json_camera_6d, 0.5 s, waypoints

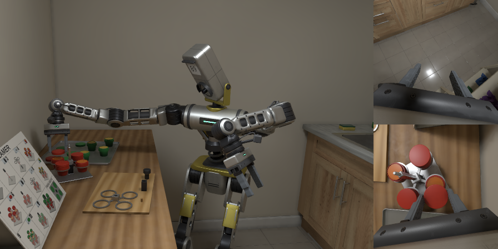R -599 118 1492, 7 99 -8, -95 4 -31, 57. L 212 199 1005, 46 88 -11, -55 18 -81, 72. Base. Camera 607, 4 -97 -24
{"right": {"position": [-0.599, 0.118, 1.492], "rotation": [0.309, -0.103, -0.946, -0.948, 0.044, -0.314], "gripper": 0.057}, "left": {"position": [0.212, 0.199, 1.005], "rotation": [0.698, -0.434, -0.570, -0.551, 0.182, -0.814], "gripper": 0.072}, "base": [0.000, 0.000, 0.000]}

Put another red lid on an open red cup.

{"right": {"position": [-0.593, 0.139, 1.469], "rotation": [0.308, -0.103, -0.946, -0.948, 0.044, -0.314], "gripper": 0.055}, "left": {"position": [0.212, 0.199, 1.005], "rotation": [0.694, -0.432, -0.576, -0.559, 0.181, -0.809], "gripper": 0.072}, "base": [0.000, 0.000, 0.000]}
